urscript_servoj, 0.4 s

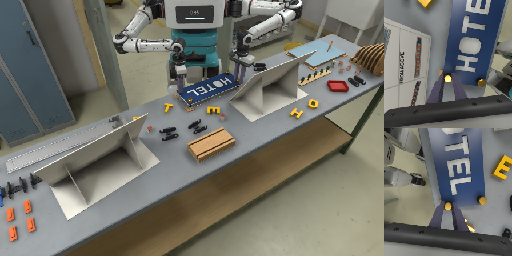R joints 76 29 -81 108 79 -96 155, 409 -88 55, 0 -1 -100, 98 21 0, 24. L joints 109 62 -120 132 -92 74 -155, 336 245 55, 0 0 -100, -69 -73 0, 24. Torso joints 385. Base. Camera 1578 -45 940, -70 1 -71, 2 100 -1
servoj([1.3320, 0.5048, -1.4108, 1.8839, 1.3796, -1.6797, 2.7067]) # right
rq_move(207) # right
servoj([1.9075, 1.0738, -2.0907, 2.2957, -1.6000, 1.2983, -2.7124]) # left
rq_move(207) # left
set_torso([0.385])
set_base([0.000, 0.000, 0.0000])

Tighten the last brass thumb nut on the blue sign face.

servoj([1.3215, 0.5044, -1.3994, 1.8878, 1.3744, -1.6851, 2.8441]) # right
rq_move(177) # right
servoj([1.9016, 1.0774, -2.0844, 2.2992, -1.6024, 1.3018, -2.8553]) # left
rq_move(177) # left
set_base([0.000, 0.000, 0.0001])
